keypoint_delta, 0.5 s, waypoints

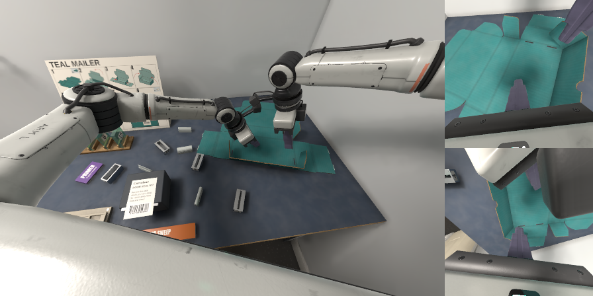R 231 398 328, 34 94 -6, 40 -9 91, 0. L 145 489 408, 55 82 18, 31 1 -95, 0. Base. Head 12 52. Camera 508, 0 79 62, 100 0 0

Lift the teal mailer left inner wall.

R501503502500499500500500499 L501488505493506492486508499 B500500500 E499500
